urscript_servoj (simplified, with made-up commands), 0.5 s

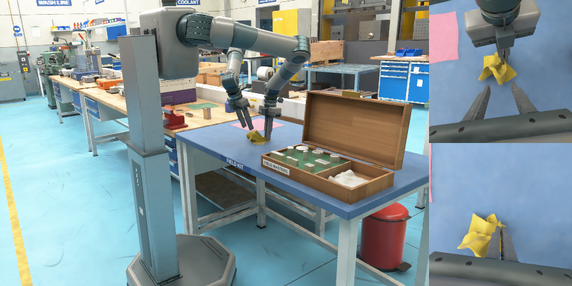R joints 78 20 -122 93 82 -56 -106, 518 -97 22, -12 0 -99, 4 -100 0, 4. L joints 81 -5 -126 117 -133 79 -45, 409 -70 97, 37 -1 -93, -3 -100 -1, 55. Torso joints 919. Base. Camera -630 -1523 566, 48 83 -30, 86 -51 -5
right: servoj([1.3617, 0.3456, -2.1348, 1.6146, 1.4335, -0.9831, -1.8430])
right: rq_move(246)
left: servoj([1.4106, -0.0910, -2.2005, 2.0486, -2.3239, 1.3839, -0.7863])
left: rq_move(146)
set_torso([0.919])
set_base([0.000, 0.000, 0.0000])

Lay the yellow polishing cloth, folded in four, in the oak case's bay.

right: servoj([1.3633, 0.3459, -2.1351, 1.6172, 1.4332, -0.9847, -1.8414])
right: rq_move(255)
left: servoj([1.4812, -0.0200, -2.2803, 2.1172, -2.4063, 1.2309, -0.9746])
left: rq_move(149)
set_torso([0.917])
